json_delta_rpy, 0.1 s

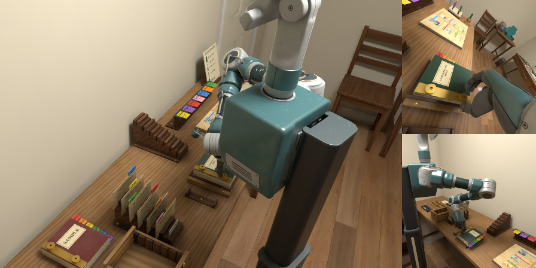R 249 -131 93, 0 0 -100, 9 -100 0, 33, tips 15 23 125, 24 71 125, 7 71 125, -10 40 66, -22 40 59. Base. Camera -296 642 955, 53 -60 -60, -70 -71 9

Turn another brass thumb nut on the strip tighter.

{"arm": {"position": {"x": -0.5, "y": 0.5, "z": -3.5}, "rotation": {"roll": 0.2, "pitch": -0.4, "yaw": 0.0}}}
